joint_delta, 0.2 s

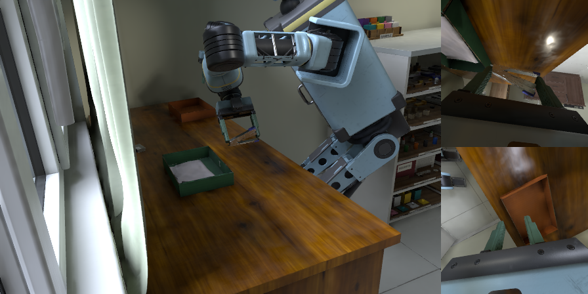R joints 105 49 -63 127 78 -102 -32, 453 -203 150, 20 5 -98, 95 23 21, 40. L joints 135 37 -123 132 97 -106 18, 319 291 81, -22 66 -72, -96 -29 3, 88. Torso joints 336. Base. Camera 310 1362 492, 7 -92 -38, -100 -5 -6

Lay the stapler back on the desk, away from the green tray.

R495501497499495504498500 L494566579456516577303494 T504 B500500500
